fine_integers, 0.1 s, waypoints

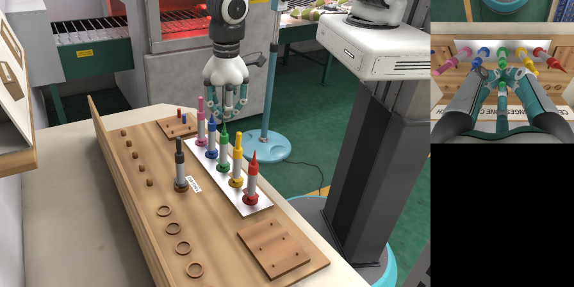R 474 179 200, 0 -1 -100, 51 86 0, 7, tips 0 -13 146, 12 -4 146, 7 9 146, -6 8 146, -10 -3 146. Base. Camera 554 879 588, -7 -82 -56, -100 8 1
47444,17902,20009,8296,30294,-82,688,0,-1274,14618,1216,-426,14645,674,923,14641,-597,822,14631,-1036,-313,14617,0,0,0

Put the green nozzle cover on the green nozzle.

47403,17837,17069,8188,30326,-115,0,0,-58,13908,-511,177,13493,-26,-677,13641,388,-499,13625,564,-13,13617,15,-54,-1
